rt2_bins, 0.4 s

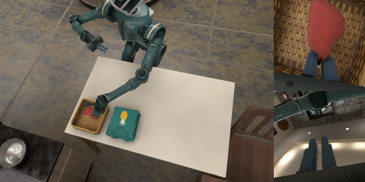R 357 33 303, 0 100 7, -99 0 11, 10. L 690 207 67, 29 -32 -90, -88 -47 -12, 9. Base. Camera 827 858 1407, -30 -36 -88, -66 75 -8

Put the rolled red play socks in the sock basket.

0 128 128 128 128 128 128 232 116 121 115 128 128 128 239 128 128 128
